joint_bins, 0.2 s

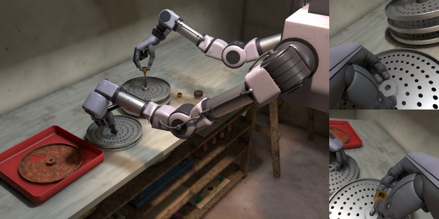R joints 58 -16 57 21 -86 -14, 686 0 191, -18 27 -95, 81 59 1, 13, tips 15 32 124, 22 61 126, 5 59 125, -12 43 55, -28 40 51. L joints 44 10 57 44 -81 -35, 654 249 35, -15 -25 -96, -81 58 -3, 32, tips 15 -23 124, 22 -69 125, 5 -71 125, -11 -40 66, -27 -38 59. Torso joints 459. Base. Camera -219 1122 866, 50 -69 -52, -82 -58 -1

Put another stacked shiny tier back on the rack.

123 128 122 128 137 123 0 128 128 128 128 128 128 128 128 128 128 128 128 128 128 128 128 128 128 128 128 128 63 128 132 128 128 128 128 128 128 128 128 128 128 128 128 128 128 128 128 128
